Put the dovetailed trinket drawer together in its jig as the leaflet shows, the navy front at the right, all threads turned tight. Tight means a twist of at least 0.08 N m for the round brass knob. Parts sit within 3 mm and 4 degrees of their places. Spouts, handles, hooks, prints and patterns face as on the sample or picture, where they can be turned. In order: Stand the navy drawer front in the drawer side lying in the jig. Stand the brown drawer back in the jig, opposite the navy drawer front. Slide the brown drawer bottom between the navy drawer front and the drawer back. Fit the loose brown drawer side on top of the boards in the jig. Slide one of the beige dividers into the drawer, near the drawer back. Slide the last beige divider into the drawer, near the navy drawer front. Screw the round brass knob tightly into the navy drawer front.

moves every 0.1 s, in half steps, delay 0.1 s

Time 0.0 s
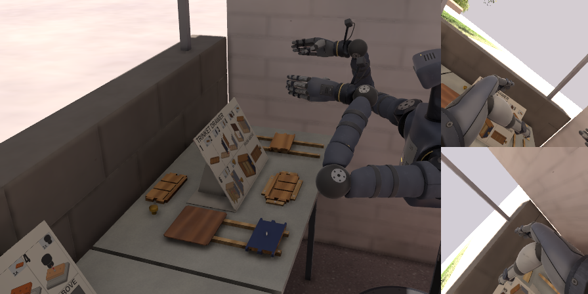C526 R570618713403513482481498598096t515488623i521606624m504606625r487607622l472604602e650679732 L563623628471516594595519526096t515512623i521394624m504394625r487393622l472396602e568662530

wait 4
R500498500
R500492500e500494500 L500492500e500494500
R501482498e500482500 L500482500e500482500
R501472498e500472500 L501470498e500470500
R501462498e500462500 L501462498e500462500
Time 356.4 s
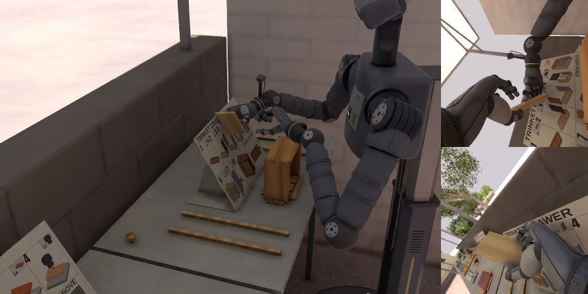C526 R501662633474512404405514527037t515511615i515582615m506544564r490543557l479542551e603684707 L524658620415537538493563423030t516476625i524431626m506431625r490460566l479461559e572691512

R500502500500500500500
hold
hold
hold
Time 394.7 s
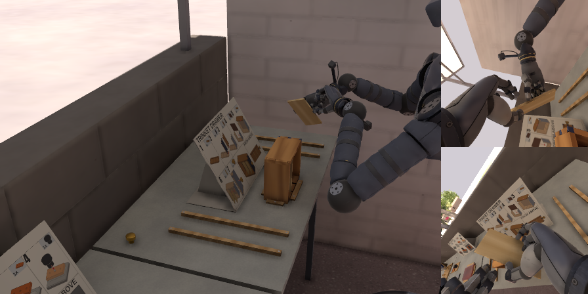C526 R571665662454524414422535552038t515511614i516582615m506545563r490543556l478542551e685678706 L578654650438551559470554422030t515476624i524431626m506430625r490460566l478461559e578677534

hold
hold
L490510510
L478516519
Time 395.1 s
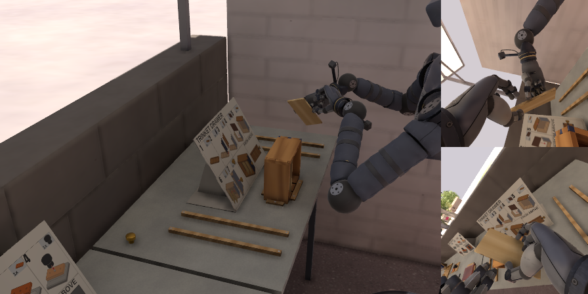C526 R571664662454524415422535552038t516511614i516582615m506545562r490543556l478542551e685678706 L578654650438551559471554421030t515476624i524431626m506430625r490460566l478461559e578677534

L478516519
L482514517
L484514515
L485512514
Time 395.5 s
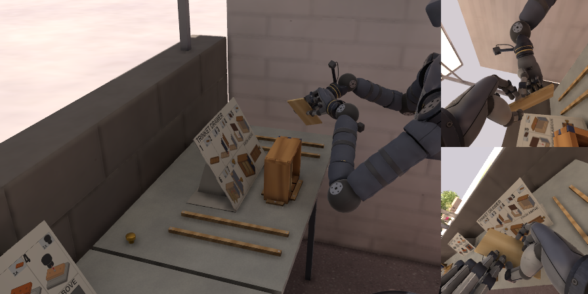C526 R571664662454524415422535552038t516511614i516582615m506545562r490543556l478542551e685678706 L573658655438551559471554421030t515476624i524431626m506430625r490460566l478461559e578678536

L491508508
hold
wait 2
Lt500496500i500506500m500505500
hold
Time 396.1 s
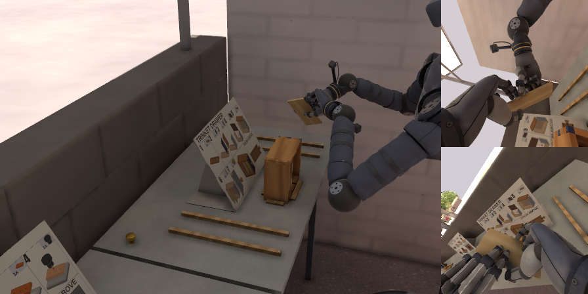C526 R571664662454524415422535552038t516511614i516582615m506545562r490543556l478542551e685678706 L571659656438551559471554421030t515476624i524431626m506430625r490460566l478461559e578678536

Lt500496500i500506500m500505500
Lt500497500i500506499m500505500
Lt500497500i500506500m500505500
Lt500497500i500505500m500505500
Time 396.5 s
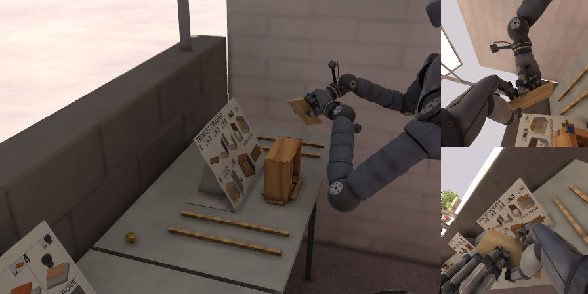C526 R571664662454524415422535552038t516511614i516582615m506545562r490543556l478542551e685678706 L571659656438551559471554421019t515471624i524438626m506436625r490460566l478461559e578678536

Lt500496500i500505500m500505500
Li500501499m500505500
Lt500496500m500505500
Lt499496500i500499500m500505500
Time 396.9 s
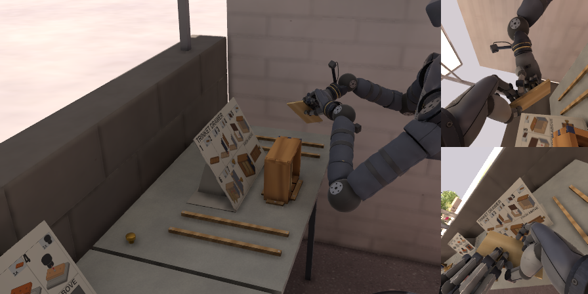C526 R571664662454524415422535552038t516511614i516582615m506545562r490543556l478542551e685678706 L571659656438551559471554421009t516468624i524443625m506443625r490460566l478461559e578678536

Lt499496500m500505500
Rt499515497 Lt500498499m500501499
Lt501491497i499504498m499504497r500500498l501500499
Lt502484494i498507497m499507495r500500497l501500497
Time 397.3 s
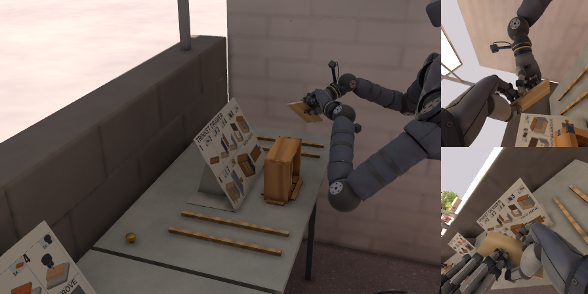C526 R571664662454524415422535552038t516511614i516582615m506545562r490543556l478542551e685678706 L571659656438551559471554421006t515466625i524442625m507446626r490460566l478461559e578678536

Lt502483494i498507497m499509496
Lr500500497
Lt501484494r500500497l501499498
Lm499508496l501499498
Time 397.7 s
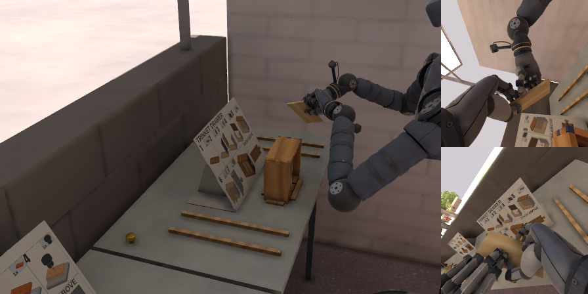C526 R571664662454524415422535552038t515511614i516582615m506545562r490543556l478542551e685678706 L571659656438551559471554421003t516464624i523444624m506447625r490460562l479461556e578678536

Lr500500497l501499498
Rt500508499i500492499 Ll500500498
Rt499500500i500499500 Lr500499497l500500498
Rt500498503i500502503
Rt500498504i501503505 Lr500499498l500499498
Rt500497506i500505507
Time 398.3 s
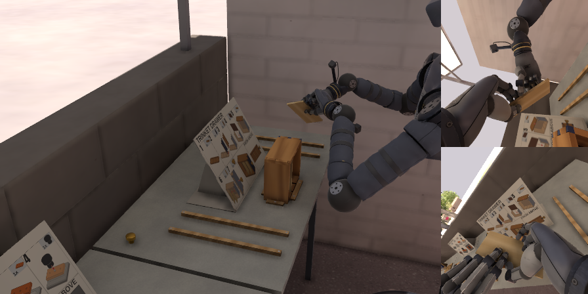C526 R571664662454524415422535552038t515511615i515582616m506545562r490543556l478542551e685678706 L571659656438551559470554421003t515463624i523444624m505447625r490459558l479460553e578678536

Rt500493508i500507508m500499503r500499502l500499501
Rt498492506i500508505m500499507r501497503l501497503 Lm500509495r500499499l500499499
Rt501494503i500505502m500498507r500498506l500499504
Rt503496501m500499507r500499504l501498504
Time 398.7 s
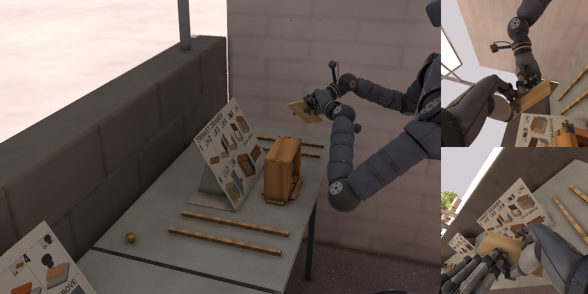C526 R571664662454524415422535552052t514502624i516593625m506544567r490541558l478540552e685678706 L571659656438551559471554421003t515463623i523444624m506447625r490459557l478459551e578678536

Rt502498500m500500505r500500503l501499506 Lt500485494r499499499
Rt499499500m500501504r500500502
Rr500500502
Rr500500502
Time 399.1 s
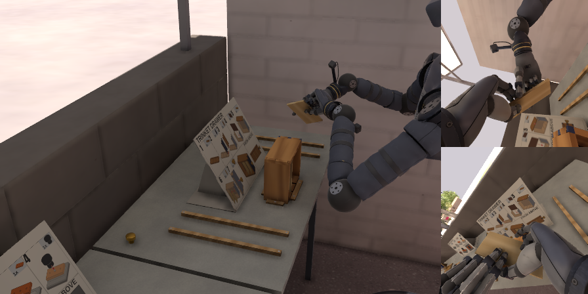C526 R571664662454524415422535552054t516499624i515594625m506543573r490540563l479539558e685678706 L571659656438551559471554421003t515463623i523444624m506447625r490458556l478458551e578678536

Rr500500502
Rr500500502
Rr500500502
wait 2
R514492525 L509510482491496498500
R528492543500498497500 L519522462481490498500
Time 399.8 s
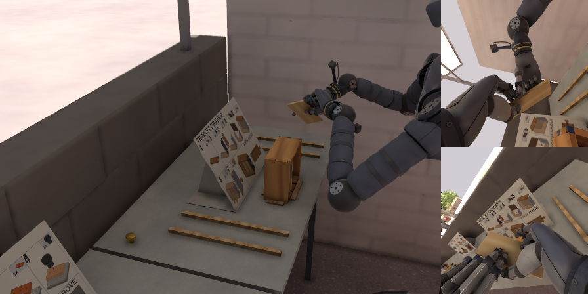C526 R571664662454524415422535552054t515499624i515594625m506544574r490540566l479539559e685678706 L571659656438551559471554421003t515463623i523444624m506447625r490458556l478458551e578678536

R537520520496492489500 L525532456477490500500
R541554486490488483500 L530538460476492502500
R537576460488486479500 L531546466477496508500
R534584448488484476500 L533556472477502510500
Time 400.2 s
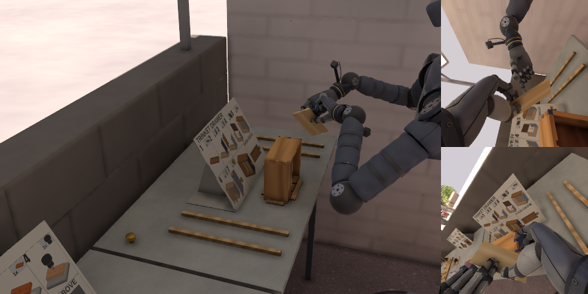C526 R578669666460524412422542547054t515499624i515594625m506544574r490540566l479539559e693673709 L576666647434560546476541412003t515463623i523444624m506447625r490458556l478458551e579679534

R534586445489482474500 L535560476479506512500
R534586445489482474500 L533562480482508514500e509506482
R536586445488482476500 L523564480482506517500
R535586446488482476500 L512568477484506518500
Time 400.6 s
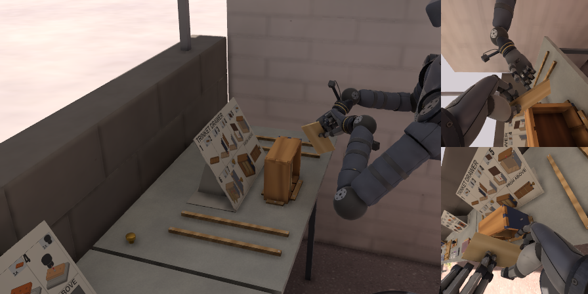C526 R587688654476521405427560532054t515499624i515594625m506544574r490540566l479539559e695677706 L584679641429559539470524408003t515463623i523444624m506447625r490458556l478458551e581681530

R534586445489482474500 L499568474487504520500
R533584442489484474500 L486568475489502522500
R535586444489484474500 L479566474492500521500
R534582448488484476500 L476560475492500521500
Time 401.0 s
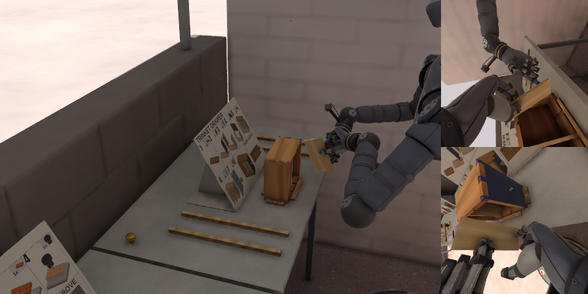C526 R595707641492515401437576516054t515499624i515594625m506544574r490540566l479539559e694682700 L583694635422552535465509407003t515463623i523444624m506447625r490458556l478458551e586683522

R523558462492488484500 L482542481494500515500
R513532480497494490500 L490524490497500508500
R506512492 Lt499485495i500505498m499510495r500499500
hold
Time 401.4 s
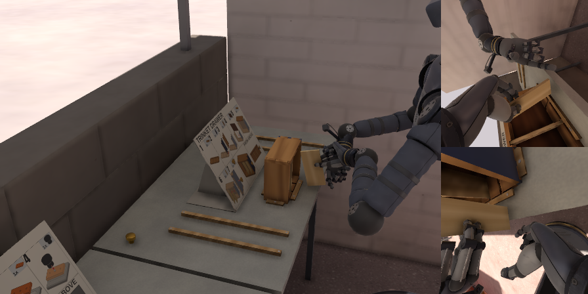C526 R601720632503508400446584506054t515499624i515594625m506544574r490540566l479539559e692687696 L579704631416544533464501407003t515463623i523444624m506446625r490458556l478458551e589684517

R500500500500498500500 L500498500
hold
hold
R499498502
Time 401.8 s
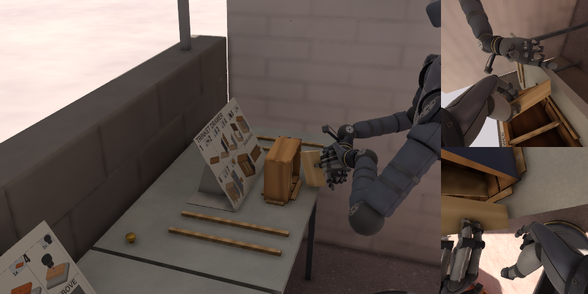C526 R601721632504508400447585505054t515499624i515594625m506544574r490540566l479539559e692687695 L579704631416544533464501407003t515463624i523444624m505446625r490457556l478458551e589684516

hold
hold
R499498502
hold
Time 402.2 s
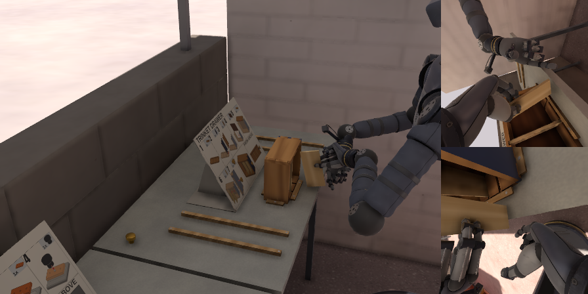C526 R601720632504508400447585505054t515499624i515594625m506544574r490540566l479539559e691687696 L579704631416544533464501407003t515463624i523444624m505446625r490457556l478458551e589684516

hold
hold
Lm500510494l501501502
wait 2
Ll501501501
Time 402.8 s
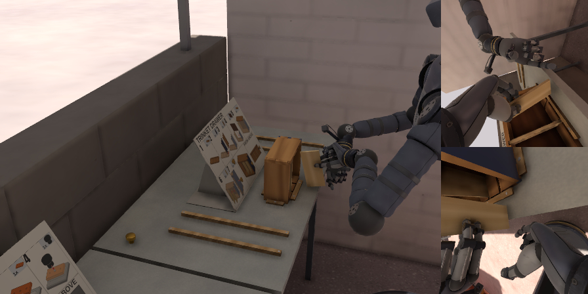C526 R601720632504508400447585505054t515499624i515594625m506544574r490540566l479539559e691687696 L579704631416544533464501407003t515463624i523444624m506447625r490457556l479459552e589684516

hold
Ll501501501
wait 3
L499500502498502503500
L495498504494504505500
L494498505492506504500
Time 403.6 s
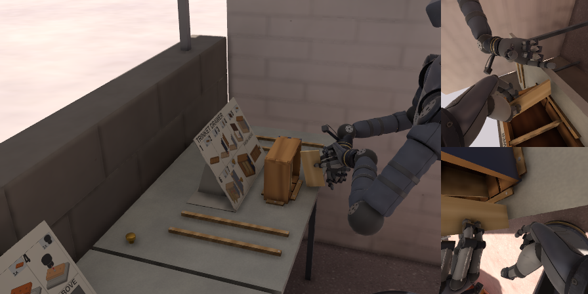C526 R601720632504508400447585505054t515499624i515594625m506544574r490540566l479539559e691687696 L579704631416543533463499407003t515463624i523444624m506446625r490457556l479460553e589684517

L495498506492506504500
L496498505492506504500e480484510
L495498504493506502500
L496500502496502502500
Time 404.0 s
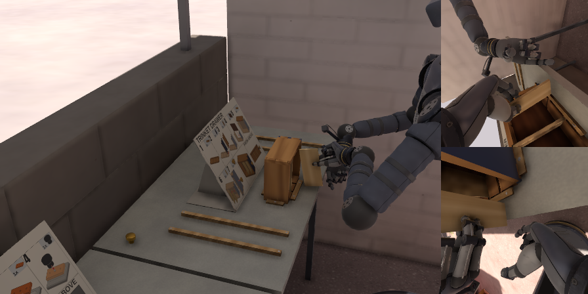C526 R601720632504508400447585505054t515499624i515594625m506544574r490540566l479539559e691687696 L577703633416542534458492409003t515463624i523444624m506446625r490457556l479460553e583680519

L500500500
hold
hold
hold
hold
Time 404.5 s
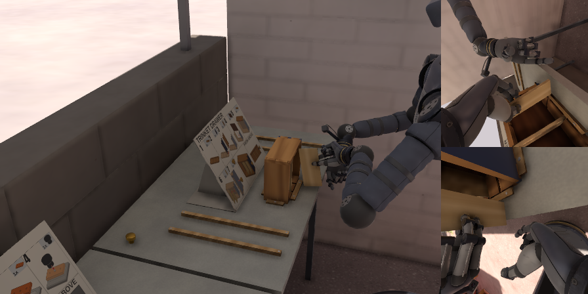C526 R601720632504508400447585505054t515499624i515594625m506544574r490540566l479539559e691687696 L577703633416542534459491409003t515463624i523444624m506446625r490457556l479460553e583680519

hold
L497500500
L496498502500502500500
L495498504
L493500502
L493500502
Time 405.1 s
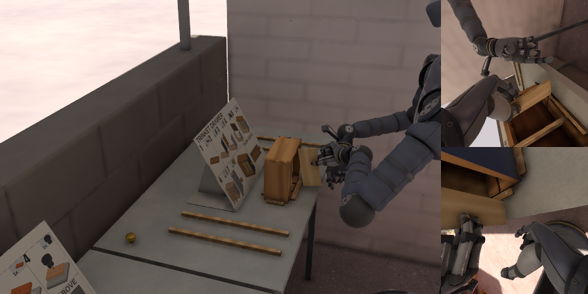C526 R601720632504508400447585505054t515499624i515594625m506544574r490540566l479539559e691687696 L577703633416542535458491410003t515463624i523444624m506446625r490457556l479460553e583679519

L494500501
hold
hold
hold
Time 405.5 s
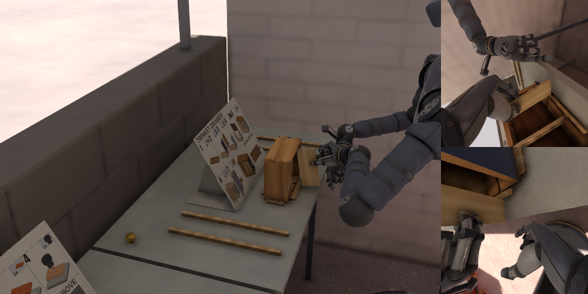C526 R601720632504508400447585505054t515499624i515594625m506544574r490540566l479539559e691687696 L576703633416542535458491410003t515463624i523444624m506446625r490457556l479460553e582679519

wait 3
L497502500504500505500
L496504502504500511500
L496506502504500511500
L498506503503500510500
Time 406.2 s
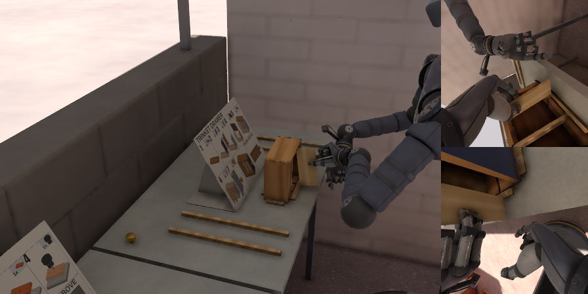C526 R601720632504508400447585505054t515499624i515594625m506544574r490540566l479539559e691687696 L575704634414537536458491410003t515463624i523444624m506446625r490457556l479460553e584680519

L496506502503500510500
L497506500503500510500
hold
hold
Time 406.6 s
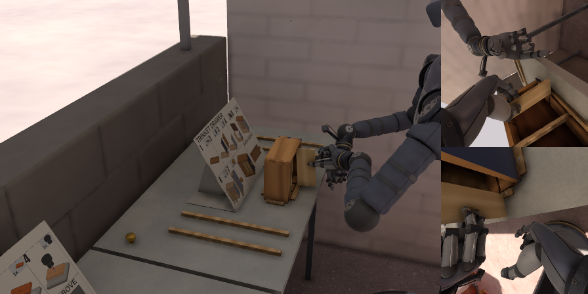C526 R601720632504508400447585505054t515499624i515594625m506544574r490540566l479539559e691687696 L574705634412530536459490409003t515463624i523444624m506447625r490457556l479460553e586682518

hold
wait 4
L497504500502500504500
L497504500501500508500
L496504502501500508500
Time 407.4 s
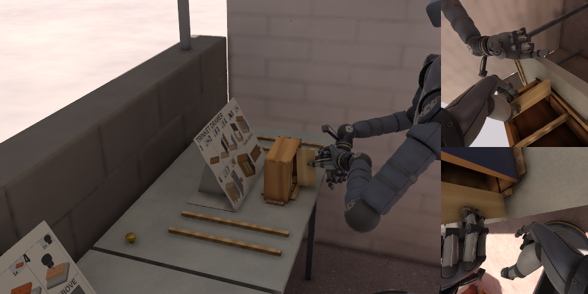C526 R601720632504508400447585505054t515499624i515594625m506544574r490540566l479539559e691687696 L574705634412529537459490409003t514463624i523444624m506447625r490457556l479460553e587682518

L496504502
L493504502502500504500
L493504502502500504500
L496502502502500504500
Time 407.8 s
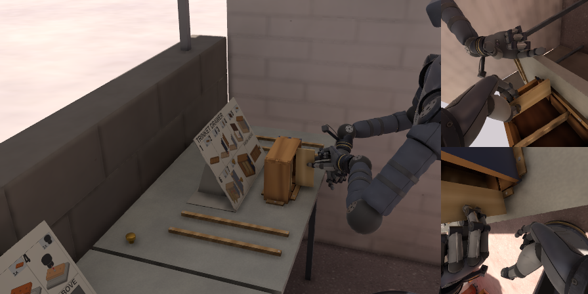C526 R601720632504508400447585505054t515499624i515594625m506544574r490540566l479539559e691687696 L573706635410524537460489409003t514463624i523444624m506447625r490457556l479460553e588684518

hold
hold
hold
hold
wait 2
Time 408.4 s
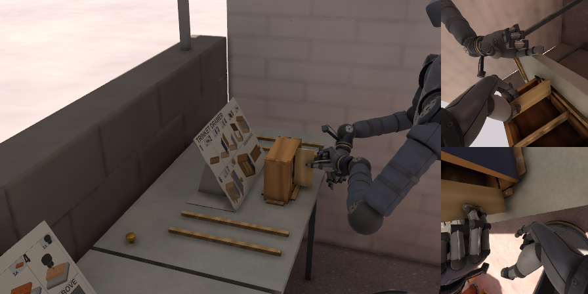C526 R601720632504508400447585505054t515499624i515594625m506544574r490540566l479539559e691687696 L573706635410523537460489409003t514463624i523444624m506447625r490457556l479460553e589684518

hold
L484500505
L469500512
L461500516
L458500516e478482513
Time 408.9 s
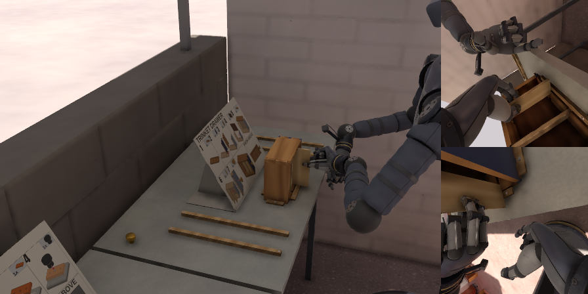C526 R601720632504508400447585505054t515499624i515594625m506544574r490540566l479539559e691687696 L567706637410523537460489409003t514463624i523444624m506447625r490457556l479460553e587683519

L462500514e478482513
L468500513e484488511
L473500512e488494509
L478500509e492494507
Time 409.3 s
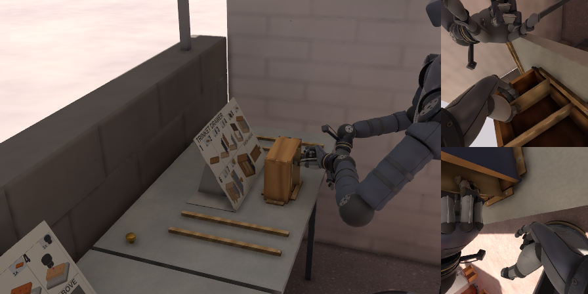C526 R601720632504508400447585505054t515499624i515594625m506544574r490540566l479539559e691687696 L560706640410523537460489409003t514464624i523444624m506447625r490457556l479460553e583680522

L485500506e495496504
L491500506e496498502
Le497500500
L500498500
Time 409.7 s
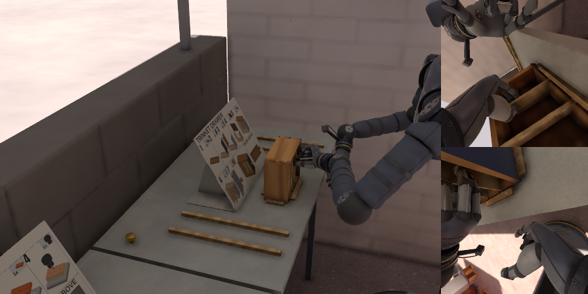C526 R601720632504508400447585505054t515499624i515594625m506544574r490540566l479539559e691687696 L557706640410523537460489409003t514464624i524444624m506447625r490457556l479460553e582679523

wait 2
Lt500488496i499504499m500507496l500501501
Lt500496499i500501500m500503499
Lt500501500i500499500m500499500l500499500
Lt500502500i500498500m500498500l500499500
Lt500503500i500497500m500497500
Lt500504500i500496500m500496500
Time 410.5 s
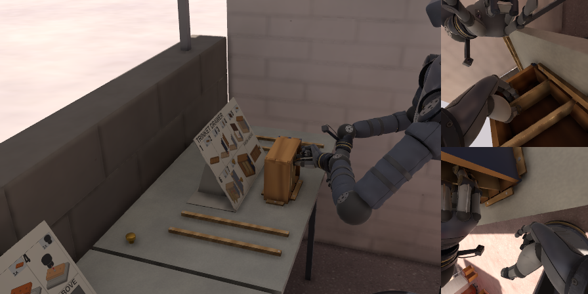C526 R601720632504508400447585505054t515499624i515594625m506544574r490540566l479539559e691687696 L557706640410523537460489409007t515466624i524442625m506445625r490457556l478460553e582679523

Lt500505500i500495500m500492500r500502503l501500502
Lm500493500r500501503
Li500497501r500502506l501502503
Lm500497500r500501503l501502503
